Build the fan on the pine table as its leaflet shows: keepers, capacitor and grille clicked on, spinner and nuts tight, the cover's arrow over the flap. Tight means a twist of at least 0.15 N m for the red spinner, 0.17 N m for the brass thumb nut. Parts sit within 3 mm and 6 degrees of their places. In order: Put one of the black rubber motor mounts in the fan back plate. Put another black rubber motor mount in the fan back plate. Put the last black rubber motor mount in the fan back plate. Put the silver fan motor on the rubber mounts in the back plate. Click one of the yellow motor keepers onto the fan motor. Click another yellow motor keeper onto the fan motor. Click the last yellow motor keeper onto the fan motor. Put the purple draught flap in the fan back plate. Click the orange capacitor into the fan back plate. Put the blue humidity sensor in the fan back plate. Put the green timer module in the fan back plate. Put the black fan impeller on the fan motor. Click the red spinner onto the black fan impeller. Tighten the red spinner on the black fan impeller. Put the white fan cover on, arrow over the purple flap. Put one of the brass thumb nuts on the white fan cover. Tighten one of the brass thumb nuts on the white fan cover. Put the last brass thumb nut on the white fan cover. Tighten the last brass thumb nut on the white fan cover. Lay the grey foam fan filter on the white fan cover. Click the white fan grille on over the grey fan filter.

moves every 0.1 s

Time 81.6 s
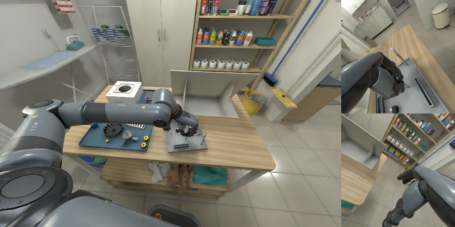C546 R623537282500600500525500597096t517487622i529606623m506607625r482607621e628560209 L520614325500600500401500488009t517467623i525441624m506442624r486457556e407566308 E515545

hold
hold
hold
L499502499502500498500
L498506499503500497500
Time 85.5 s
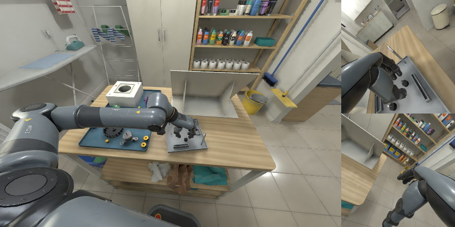C546 R623537282500600500525500597096t517487622i529606623m506607625r482607621e628560209 L517615325504600503400504494037t517480623i526427625m506426624r487459561e402565305 E515545

L458488501499516501500r500501505
L451490501499515502500
L449491501500513502500i500499500e476467471
L448492502499511501500t500501500e477468468
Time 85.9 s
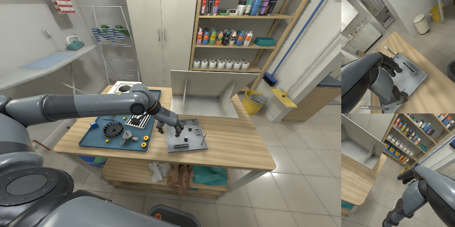C546 R623537282500600500525500597096t517487622i529606623m506607625r482607621e628560209 L500610325503600503401502513053t517488624i527418624m506418625r487460566e391551294 E515545

L448492502499509501500e481470467
L447492502499506501500e486467466
L447493502499504501500
L447493503499501501500
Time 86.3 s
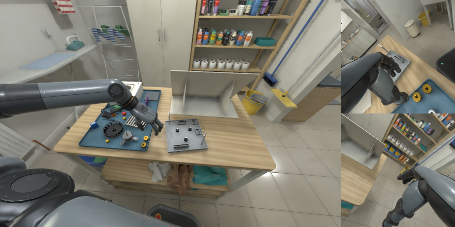C546 R623537282500600500525500597096t517487622i529606623m506607625r482607621e628560209 L474607326502600502403502524054t517488624i527418625m506418625r487460566e385536279 E515545

L447493502499499502500
L450495502498496502500
L455497502498494501500
L464500502499494501500
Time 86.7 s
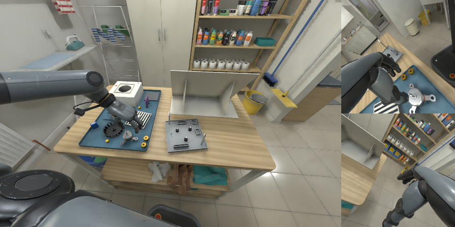C546 R623537282500600500525500597096t517487622i529606623m506607625r482607621e628560209 L452604327501600501402501519054t517488624i527418625m506418625r487460566e385524266 E515545

L476502502499495501500
L488502501499497501500
hold
hold
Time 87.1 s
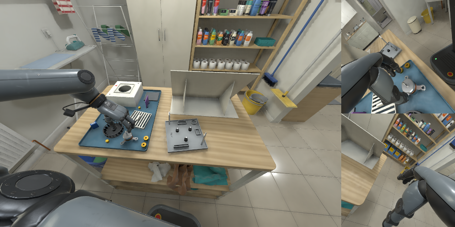C546 R623537282500600500525500597096t517487622i529606623m506607625r482607621e628560209 L446605328501600500401501514054t517488624i527418625m506418625r487460566e386521263 E515545

hold
L503509499
L504517499
L504521500
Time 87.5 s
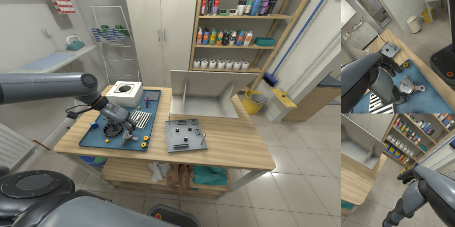C546 R623537282500600500525500597096t517487622i529606623m506607625r482607621e628560209 L447609327500600500401500514054t517488624i527418625m506418625r487460566e385523265 E515545

L503521500
L501520500
L500517500
L500513500
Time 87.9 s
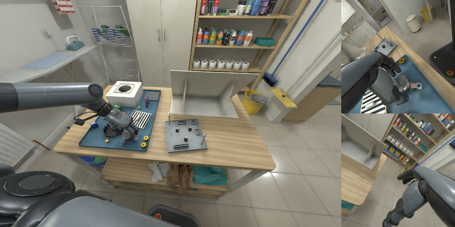C546 R623537282500600500525500597096t517487622i529606623m506607625r482607621e628560209 L448617327500600500401500514054t517488624i527418625m506418625r487460566e384527268 E515545

L500509500
hold
hold
R500500500 L500500500t500498500i500503500m500503500
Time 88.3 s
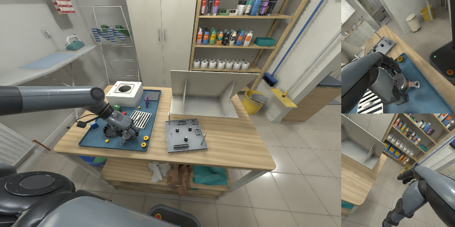C546 R623537282500600500525500597096t517487622i529606623m506607625r482607621e628560209 L448620327500600500401500514054t517488624i527418625m506418625r487460566e384528269 E515545

Lt500495500i500505500m500505500
Lm500505500
Lt500496500i500505500m500505500
Lt500496500i500505500m500505500
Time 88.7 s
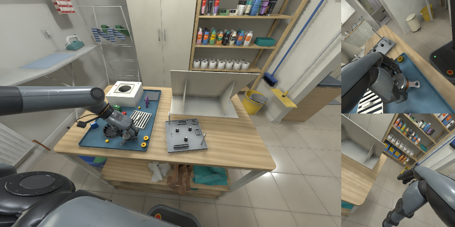C546 R623537282500600500525500597096t517487622i529606623m506607625r482607621e628560209 L448620327500600500401500514043t517484624i526424625m506424625r487460566e384528269 E515545

Lt500496500i500505500m500505500
Lt500496500i500505500m500505500
L500500500t500496499i500502500m500502499
Lt501485497i500506499m500506498r500499498
Lt502476494i499510498m500510497r500500497
Lt502473493i499512497m500512496
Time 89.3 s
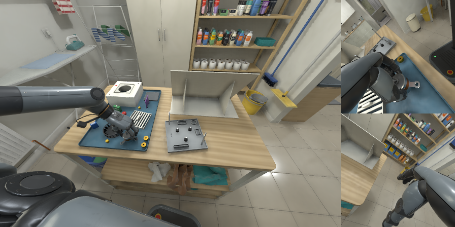C546 R623537282500600500525500597096t517487622i529606623m506607625r482607621e628560209 L448620327500600500401500514037t517481624i526427625m506427624r487459565e384528269 E515545

Lt502473493i499514497m500514496r500500497
Lr500500497
Lt503474493
Lr500500497
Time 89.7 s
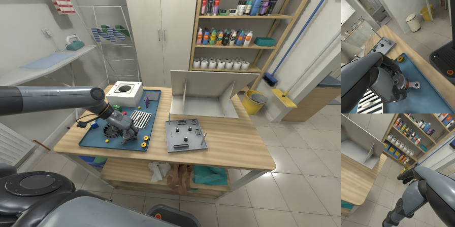C546 R623537282500600500525500597096t517487622i529606623m506607625r482607621e628560209 L448620327500600500401500514036t516480623i526428625m506427624r487460561e384528269 E515545

L500498500
L500490500
L503482500500499501500t504473493r500499498
L514481501500495501500
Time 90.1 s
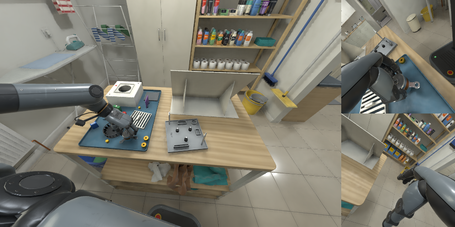C546 R623537282500600500525500597096t517487622i529606623m506607625r482607621e628560209 L448616327500600500401500514036t516480623i526427625m506427625r487459559e385526267 E515545

L527484502500491500500
L538488503500488500500r500499499
L545491505500486500500
L548492505500485500500
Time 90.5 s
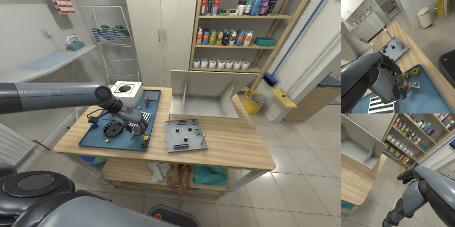C546 R623537282500600500525500597096t517487622i529606623m506607625r482607621e628560209 L463611329499600500400499497036t517480624i526427625m506427625r487458557e384529271 E515545

L549492505501485499500
L550492505501485499500
L550493505501485499500
L550494505501485499500e513538536
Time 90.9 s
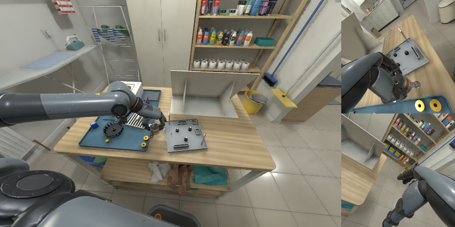C546 R623537282500600500525500597096t517487622i529606623m506607625r482607621e628560209 L485608331499600499403499474036t517480624i526427625m506427625r487458557e385543283 E515545

L550494506501485499500e520539540
L551496506501485499500e529541541
L550498505501485499500e535540539
L546502505501485500500e539535535
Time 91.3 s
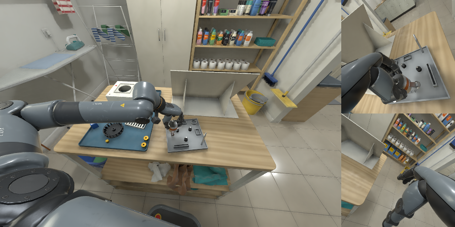C546 R623537282500600500525500597096t517487622i529606623m506607625r482607621e628560209 L507606333500600499411499454036t517480624i526427625m506427625r487458557e397560300 E515545

L540506505501486500500e538528528
L527511503501491500500e527519517
L514513501501495500500
L504509500
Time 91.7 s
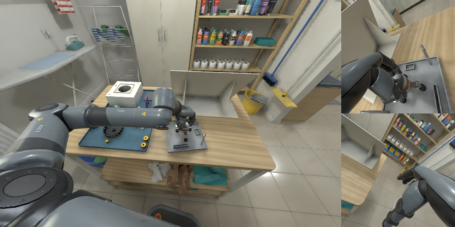C546 R623537282500600500525500597096t517487622i529606623m506607625r482607621e628560209 L519611335499600500419499441036t517480624i526427625m506427625r487458557e409570308 E515545

L500503500
hold
hold
L500504500500499500500
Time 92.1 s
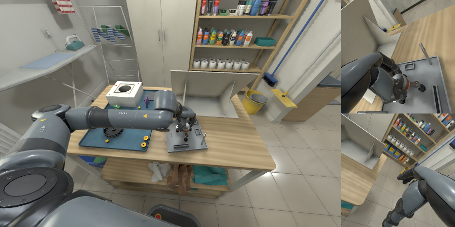C546 R623537282500600500525500597096t517487622i529606623m506607625r482607621e628560209 L520612335500600500420500441036t517480624i526427625m506427625r487458557e409570308 E515545

L499508499
L499509499501499500500
L500506500
L500503500500500500500
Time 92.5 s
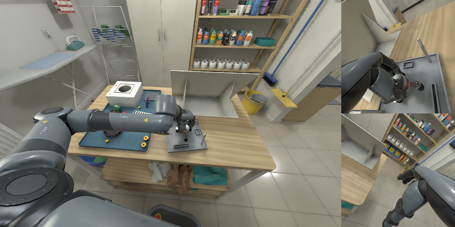C546 R623537282500600500525500597096t517487622i529606623m506607625r482607621e628560209 L519615335500600501420500439036t517480624i526427625m506427625r487458557e409573308 E515545

hold
hold
hold
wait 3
L499499500
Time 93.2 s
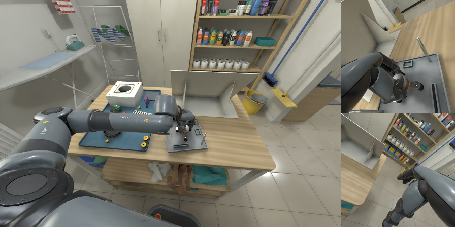C546 R623537282500600500525500597096t517487622i529606623m506607625r482607621e628560209 L519616335500600501420500440036t517480624i526427625m506427625r487458557e409573308 E515545

hold
hold
L499502500
L499506500
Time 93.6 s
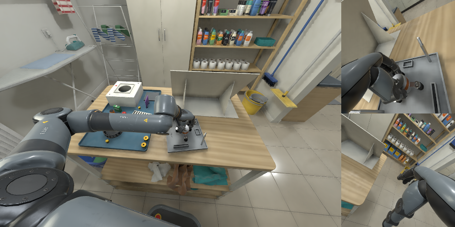C546 R623537282500600500525500597096t517487622i529606623m506607625r482607621e628560209 L519616335500600501420500440036t517480624i526427625m506427625r487458557e409573307 E515545

L499506500
L499504500
hold
hold
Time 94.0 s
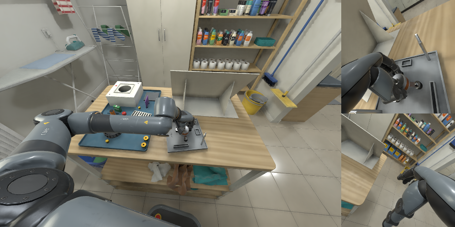C546 R623537282500600500525500597096t517487622i529606623m506607625r482607621e628560209 L519618335500600501420500440036t517480624i526427625m506427625r487458557e409574307 E515545

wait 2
L499500500t502480496i499510498m500510497
Lt501493499i500504499m500504499
Lt500501500i500499500m500499500
Lt500501500i500499500m500499500
Lt500502500i500498500m500498500
Lt500502500i500498500m500498500
Lt500506500i500495500m500495500r500501501
Lt500504500r500501505
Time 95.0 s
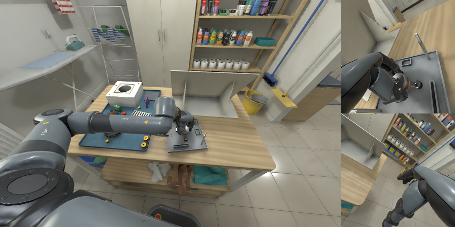C546 R623537282500600500525500597096t517487622i529606623m506607625r482607621e628560209 L519618335499600501420500439044t517484624i526423625m506423625r487458557e409574307 E515545

L501499500i500497500m500497500
Lr500501506
L500498500r500501505
L500489500r500501504
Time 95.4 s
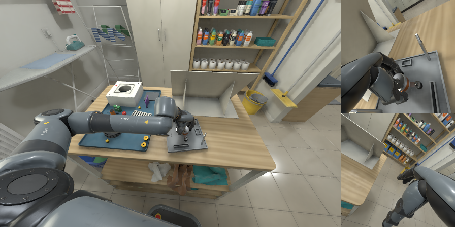C546 R623537282500600500525500597096t517487622i529606623m506607625r482607621e628560209 L519618335500600501420500440050t517487624i527420625m506420625r487460564e409574307 E515545

L499478500t500496500i500503500m500503500r500500503
L494470500500501500500t500491500i499508500m500509500
L487467502500503500500t500488500i499512500m500512500
L471472505500507500500t500494499i500503499m500503499r500500499
